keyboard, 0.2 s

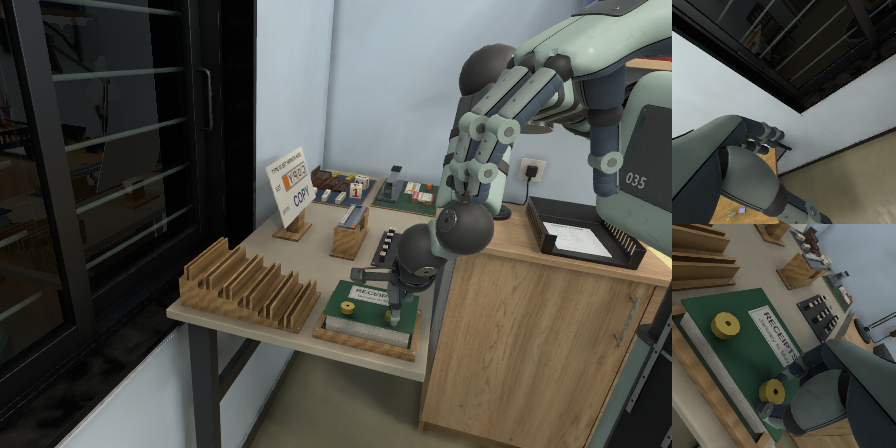R 134 428 607, 0 100 0, 8 0 100, 13, tips 13 23 104, 13 58 105, 5 38 53, -9 37 47. L 131 71 253, 0 100 0, 99 0 15, 81, tips 13 10 103, 18 -89 104, 3 -89 105, -11 -90 102. Base. Camera 1315, 3 40 92, 100 -8 0

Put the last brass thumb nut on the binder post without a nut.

R> q25 z8 thumb 0 -7 0 index 0 7 0 middle 0 -1 3 ring 0 -1 2
